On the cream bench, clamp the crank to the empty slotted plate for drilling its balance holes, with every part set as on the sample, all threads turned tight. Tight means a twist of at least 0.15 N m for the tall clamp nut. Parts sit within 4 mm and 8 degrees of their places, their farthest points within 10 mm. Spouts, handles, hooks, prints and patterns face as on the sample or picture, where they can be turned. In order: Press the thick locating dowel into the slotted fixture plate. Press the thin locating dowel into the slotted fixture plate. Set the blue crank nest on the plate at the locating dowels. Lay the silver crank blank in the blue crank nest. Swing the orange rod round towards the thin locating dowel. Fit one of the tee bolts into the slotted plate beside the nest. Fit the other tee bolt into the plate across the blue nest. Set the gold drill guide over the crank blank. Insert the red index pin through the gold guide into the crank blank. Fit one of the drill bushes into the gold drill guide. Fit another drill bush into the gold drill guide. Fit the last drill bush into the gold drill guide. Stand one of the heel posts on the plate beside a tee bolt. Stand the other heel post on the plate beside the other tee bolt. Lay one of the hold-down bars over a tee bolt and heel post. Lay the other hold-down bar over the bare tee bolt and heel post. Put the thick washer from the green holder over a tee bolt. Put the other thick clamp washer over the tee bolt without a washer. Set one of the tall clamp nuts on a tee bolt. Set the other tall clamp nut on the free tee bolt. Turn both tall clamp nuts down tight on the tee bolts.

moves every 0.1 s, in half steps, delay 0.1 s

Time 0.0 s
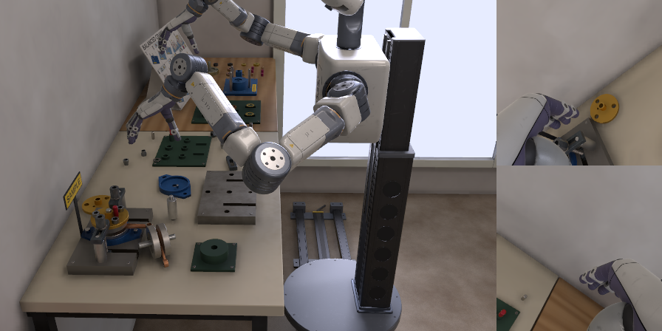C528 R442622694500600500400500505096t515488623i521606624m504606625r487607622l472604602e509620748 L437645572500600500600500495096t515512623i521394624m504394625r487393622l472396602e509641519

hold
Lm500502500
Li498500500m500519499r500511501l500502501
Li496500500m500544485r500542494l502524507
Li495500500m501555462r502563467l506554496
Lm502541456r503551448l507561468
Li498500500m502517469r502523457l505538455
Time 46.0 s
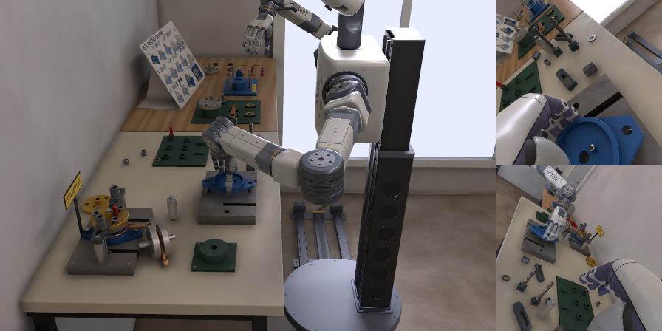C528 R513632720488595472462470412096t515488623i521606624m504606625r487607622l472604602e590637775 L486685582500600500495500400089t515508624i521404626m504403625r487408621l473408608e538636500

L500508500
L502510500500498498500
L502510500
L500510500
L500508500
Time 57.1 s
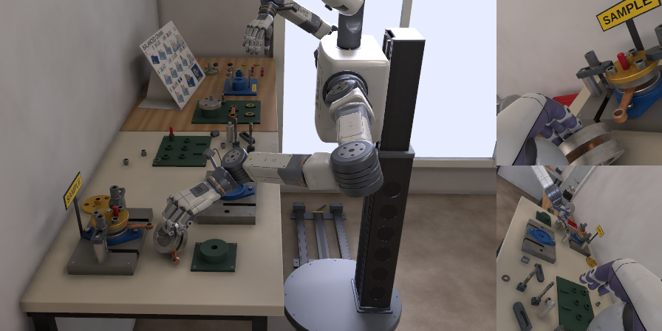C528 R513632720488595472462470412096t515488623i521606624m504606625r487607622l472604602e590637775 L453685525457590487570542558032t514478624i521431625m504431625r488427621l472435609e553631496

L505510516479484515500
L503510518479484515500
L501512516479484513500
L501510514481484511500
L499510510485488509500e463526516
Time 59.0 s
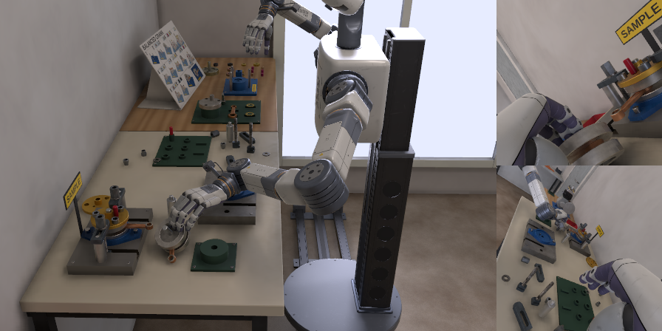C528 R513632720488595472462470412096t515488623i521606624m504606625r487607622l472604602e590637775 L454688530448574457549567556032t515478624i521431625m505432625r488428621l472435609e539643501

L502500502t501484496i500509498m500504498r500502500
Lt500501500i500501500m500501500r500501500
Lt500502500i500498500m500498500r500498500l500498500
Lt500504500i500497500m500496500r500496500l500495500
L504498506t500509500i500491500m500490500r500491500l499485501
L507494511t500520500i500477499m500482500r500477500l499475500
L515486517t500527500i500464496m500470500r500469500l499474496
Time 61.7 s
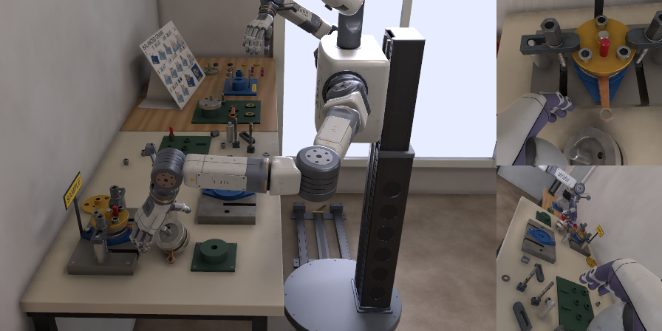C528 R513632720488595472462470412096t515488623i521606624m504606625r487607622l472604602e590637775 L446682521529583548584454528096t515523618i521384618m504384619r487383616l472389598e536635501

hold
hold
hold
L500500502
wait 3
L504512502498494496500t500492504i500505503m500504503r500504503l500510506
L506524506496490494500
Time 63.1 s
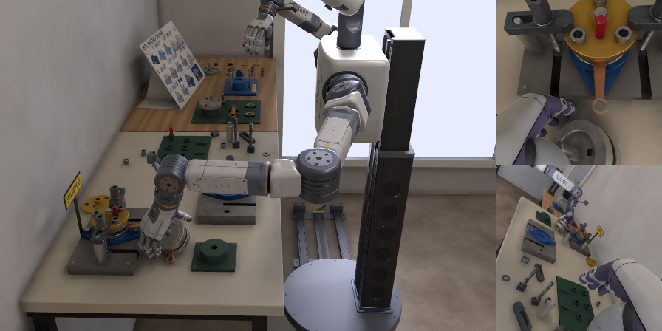C528 R513632720488595472462470412096t515488623i521606624m504606625r487607622l472604602e590637775 L448690525530583548581451533096t515512623i521392623m504392625r488392621l472405607e537635500

Lt500496501i500505502m500505501r500504500l500504501
L500502500t500493501m500506501r500506500l500505501
Li500506500m500505500r500506500l500507501
Lt500495500i500505500m500504500r500506500l500506500
Lt500497500i500504500m500504500r500506500l500505500
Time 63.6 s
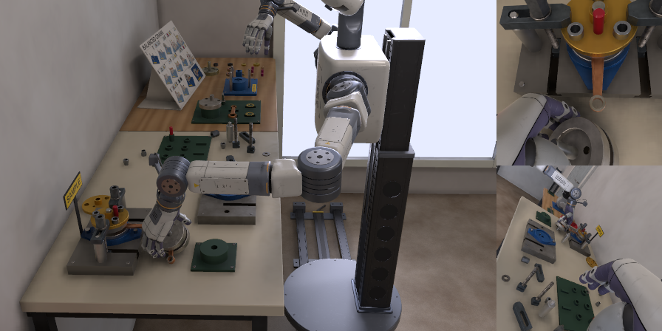C528 R513632720488595472462470412096t515488623i521606624m504606625r487607622l472604602e590637775 L449691525530583548581452534088t515503625i521402626m504400625r488400621l472414609e537635500

Lt500497500i500504500m500505500r500506500l500505500
Lt500496500i500505500r500506500l500506500
Lm500504500r500506500l500505500
Lt500497500i500504500m500505500r500506500l500505500
Lt500502500i500505500m500505500r500506500l500505500
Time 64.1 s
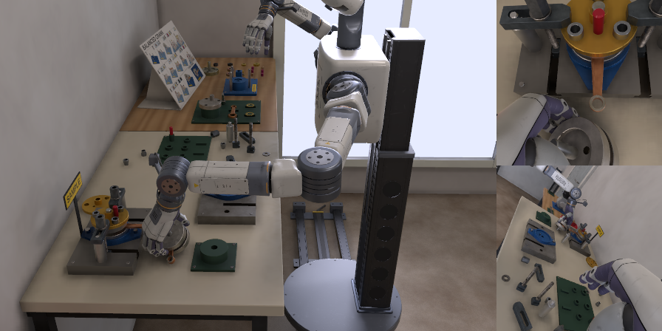C528 R513632720488595472462470412096t515488623i521606624m504606625r487607622l472604602e590637775 L449691525530583548581452534078t515499625i521407625m504406625r488410621l472423609e537635500

Lt500492501i500504501m500502500r500501500l500494501
Lt501472499i500513501m500506500r500502500l500485500
Lt503453492i499521499m500510499
Lt503450490i499526498m500513499r500505500
Lt502451489i499528497m500515498r500508500l501500500
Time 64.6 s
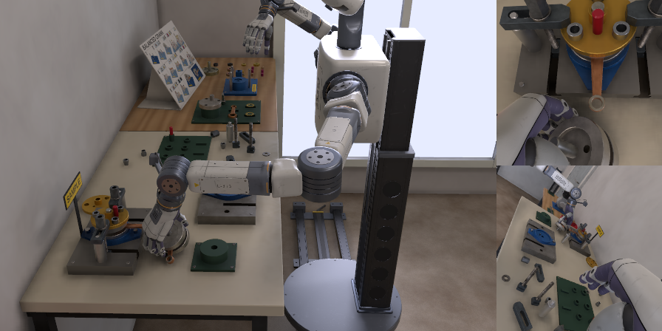C528 R513632720488595472462470412096t515488623i521606624m504606625r487607622l472604602e590637775 L449690525529583548581452534072t516495625i521409625m504408625r487412621l472410609e537635500

Lt502453489i499529497
Lr501508500
Lt502452489i499528498
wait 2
L498498498
L498494498
L500484498
L500470500
L500446502500502502500t501453489
L501424508498506502500
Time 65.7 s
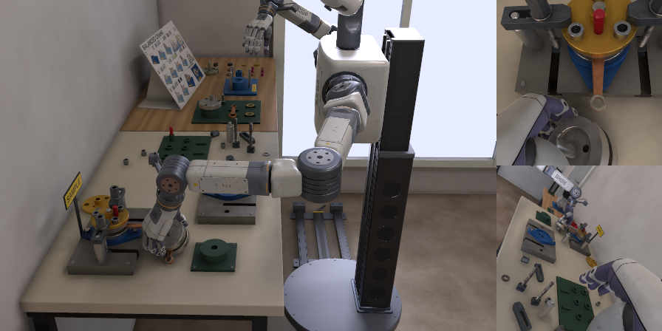C528 R512632720488595472462470412096t515488623i521606624m504606625r487607622l472604602e590637775 L449687525530583547581451534071t515494625i521408625m504408625r487412622l473411609e537634500

L505404510498508502500
L507402516498512504500
L516418527495522508500
L525442542493534510500
L534466556491546511500
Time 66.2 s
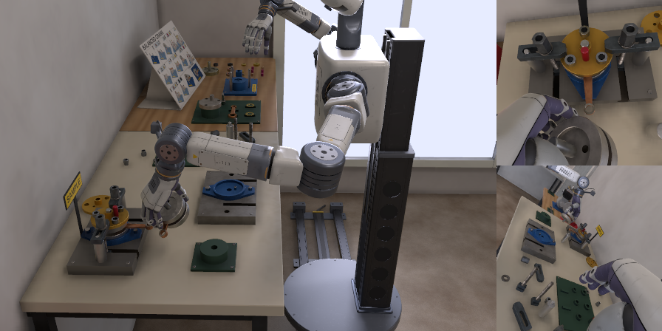C528 R512632720488595472462470412096t515488623i521606624m504606625r487607622l472604602e590637775 L452668530533586539588457521071t514494625i521408625m504408625r487411622l473411609e538631500

L540480567491556515500
L545490573489562517500
L547492575491562519500
L549492575491562519500
L549490573493560520500
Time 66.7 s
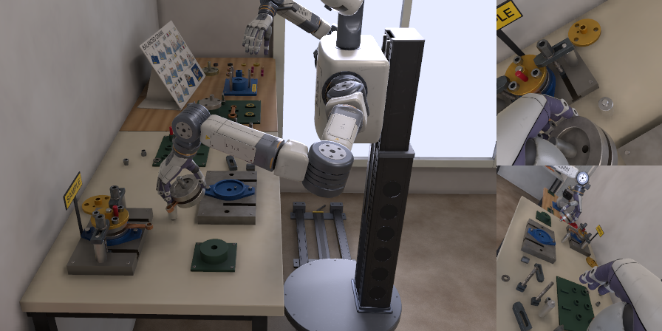C528 R512632720488595472462470412096t515488623i521606624m504606625r487607622l472604602e590637775 L462667545534593516593469481071t514494625i521409625m504408625r487411622l473411609e542630498

L547490571497560520500
L547490569501558518500
L547492569505558518500
L547492569505558520500
L548492567507558520500t504453489m501515499r502508499
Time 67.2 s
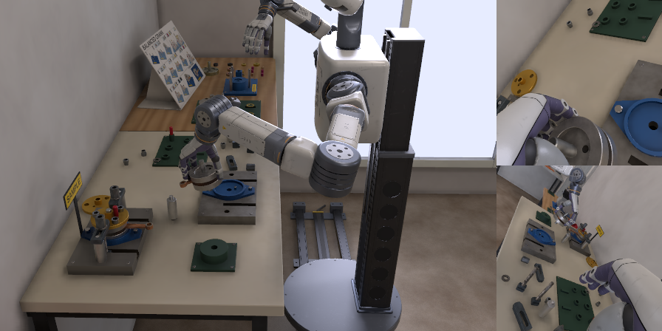C528 R512632720488595472462470412096t515488623i521606624m504606625r487607622l472604602e590637775 L474667563521598500574484435071t514494625i521409625m504408625r487411622l473411609e545630497

L548492567507558518500
L546502563507556516500
L538514555507548516500e498502500
L529530540505536512500
L520540525504524506500
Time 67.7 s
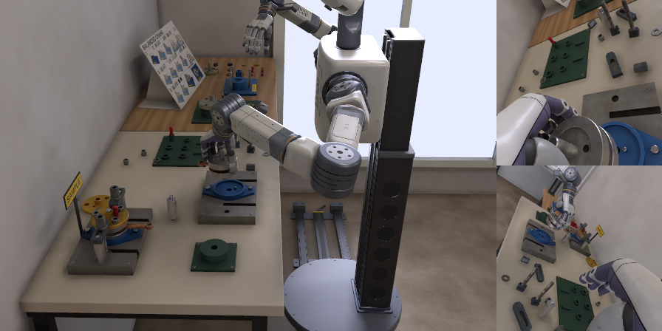C528 R513632720488595472462470412096t515488623i521606624m504606625r487607622l472604602e590637775 L484670579504600499537498407071t515494625i522409625m504408625r487412622l473411609e545631497

L511536513502512502500
L506522506502504502500
hold
hold
hold
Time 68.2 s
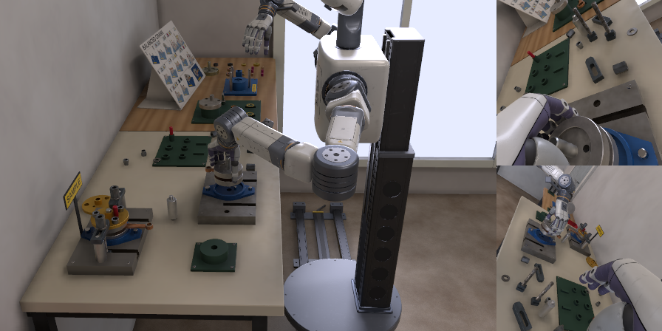C528 R513632720488595472462470412096t515488623i521606624m504606625r487607622l472604602e590637775 L486678581502600500529500404071t516494625i522409625m504408625r487412622l473411609e545632498

L500492500
hold
L500494502
L502498502502502502500
L502502502502502504500
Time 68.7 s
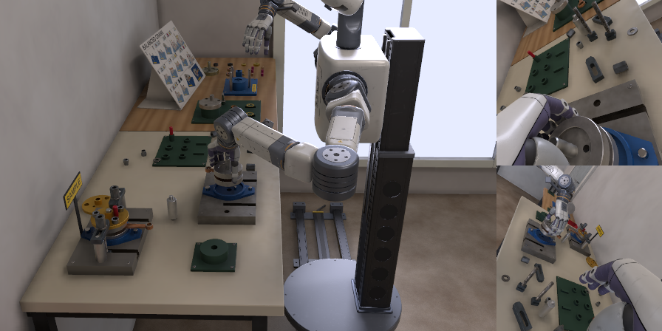C528 R513632720488595472462470412096t515488623i521606624m504606625r487607622l472604602e590637775 L486678581502600501528500404071t516494625i522409625m504408625r487412622l473411609e545632498

L502504500
L502504502
L502504502500500502500
L502502502
L502502500
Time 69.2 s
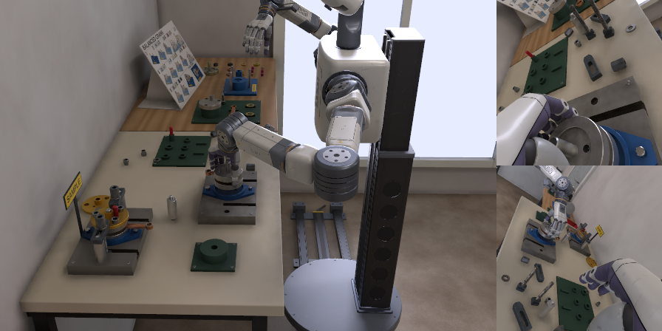C528 R512632720488595472462470412096t515488623i521606624m504606625r487607622l472604602e590637775 L486681581500600501528501404071t516494625i522409625m504408625r487412622l473411609e546633497

L502502500
L502504500
L502504502t501453489i498529497r503508499
L500504502
L500502502
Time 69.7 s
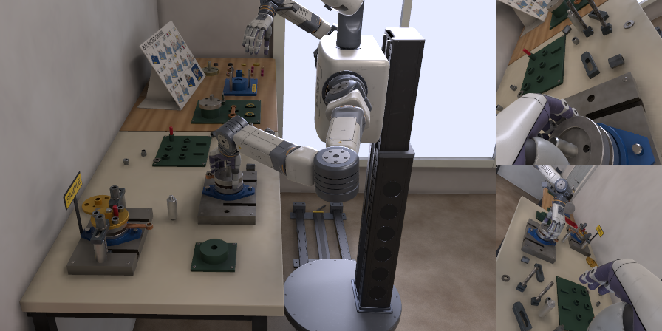C528 R513632720488595472462470412096t515488623i521606624m504606625r487607622l472604602e590637775 L486684581500600501528501404071t516495625i521409625m504408625r488412621l473411609e546633497

L502502500
L502504500
L502504500
L500504500
L502504500
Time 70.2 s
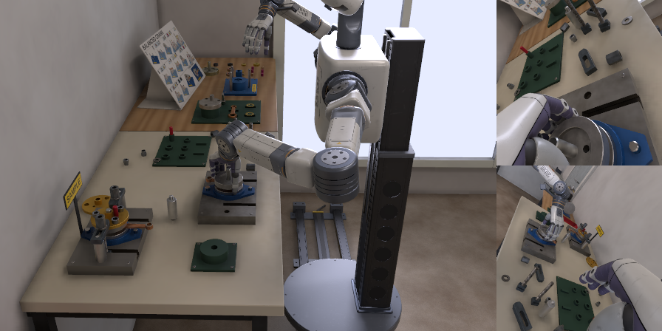C528 R513632720488595472462470412096t515488623i521606624m504606625r487607622l472604602e590637775 L486687581500600501528501404071t515495625i521409625m504408625r488412621l473411609e546634498

L502506500
L500494500
hold
hold
hold
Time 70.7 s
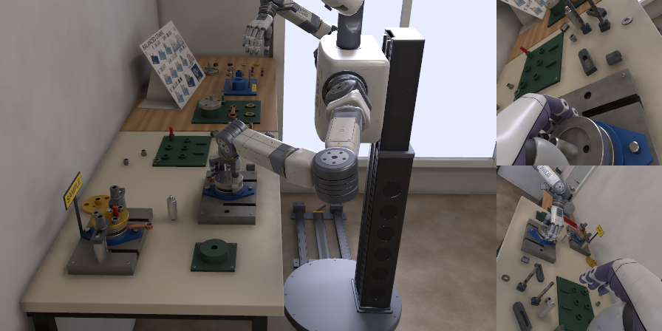C528 R513632720488595472462470412096t515488623i521606624m504606625r487607622l472604602e590637775 L486687581500600501528501404071t515495625i521409625m504408625r488412621l473411609e546634498

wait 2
Lt501455491i498527498m500513500
L502500500t500477498i499513500m500506500r501504500
L502498500t500501500i500499500m500499500r500499500
Lt500502500i500498500m500498500r500497500l500498499
Lt500504500i500496500m500496500r500496500l500496498
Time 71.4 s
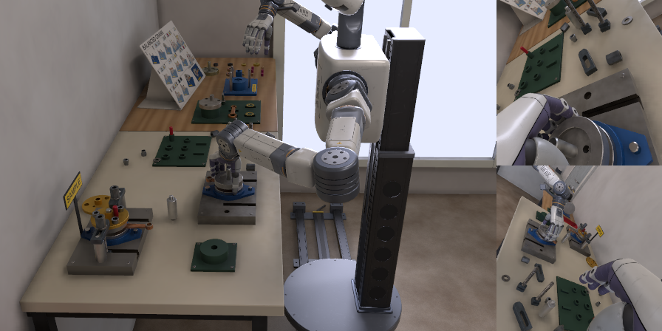C528 R513632720488595472462470412096t515488623i521606624m504606625r487607622l472604602e590637775 L486687582500600501528501404076t515498624i521407625m504407625r488410621l473411609e546634498

Lt500512499i500490500m500489500r500491500l499490496
Lt500512499i499492500m500489500r500489500l499489496
Lt500506500i500497500m500496500r500492500l499491496
L500500500i500501500m500502500r500497500l500496498
L500490500t500498501i500501500l500498499
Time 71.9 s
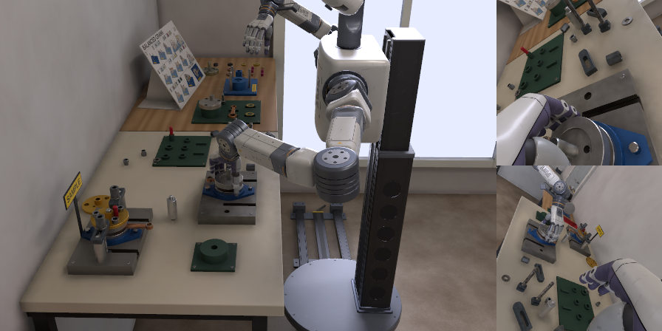C528 R513632720488595472462470412096t515488623i521606624m504606625r487607622l472604602e590637775 L486686581500600501528501404095t515509624i521399625m504398625r488399622l472401605e546634497

L500478500t500498500
L500464500t500499500
L500454500
L500448500
L500450500
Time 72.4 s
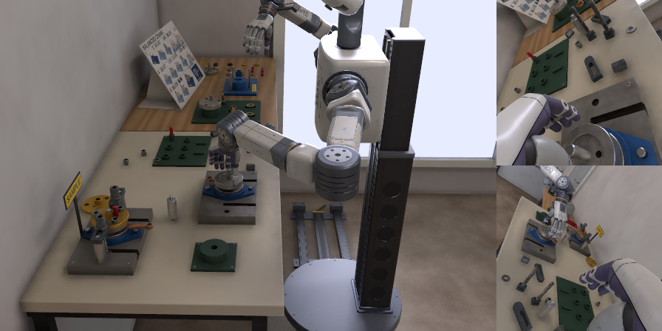C528 R513632720488595472462470412096t515488623i521606624m504606625r487607622l472604602e590637775 L486677581500600501528501404093t515507624i521400625m504399625r488399622l472400604e546632497

L500460500
L500476500
L500488500
hold
L500500500
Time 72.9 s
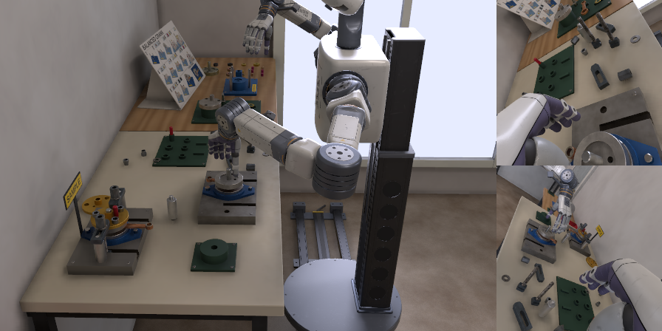C528 R513632720488595472462470412096t515488623i521606624m504606625r487607622l472604602e590637775 L486671581500600501528501404093t515507624i521400625m504399625r488399622l472400604e546631497

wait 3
Lt500501500i501498500m500499500r500508500l500501501
Lt500503499i502496499m501497500r500536494l502519505
Lt500504499i502496499m502495500r501555472l506550496
Lt500504499i502497499r502548449l507559469
Lm501497500r502525456l504538452
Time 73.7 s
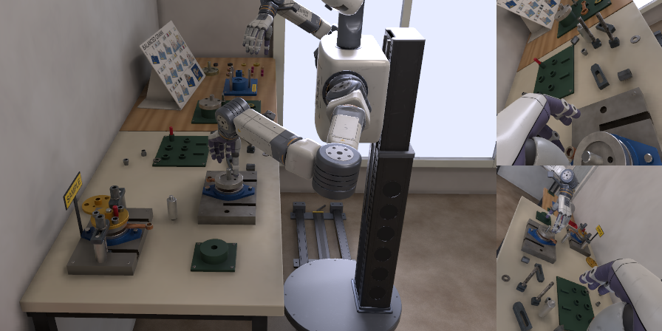C528 R513632720488595472462470412096t515488623i521606624m504606625r487607622l472604602e590637775 L486671581500600501528501404096t515511623i523395624m506395625r489455593l478450599e545631497

Lr501505478l501512464
Ll499498484
Lr500500498l500499495
L498498502500504500500t500489501i500516501m500512500r500499495l501499496
L492496503500510500500l501500498
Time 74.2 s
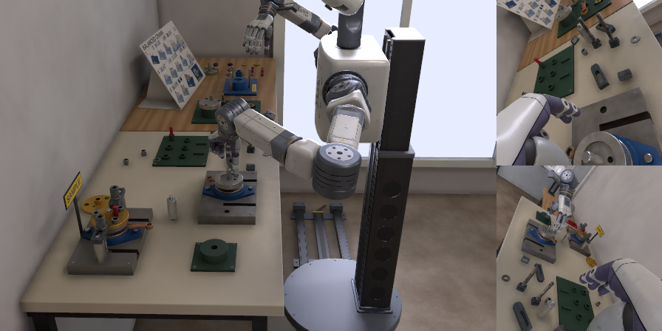C528 R513632720488595472462470412096t515488623i521606624m504606625r487607622l472604602e590637775 L486671581500600501527501404096t515510624i524399625m506396625r490460569l478461561e545631498

L484492505500516500500t500486501i500513500m500512500
L475488508500524500500t500488500i500512500m500512500r500500499
L471486512500532500500t500487500i500513500m500512500
L467490514500536500500t500488500m500512500
L467496514498538500500t500490500m500506500
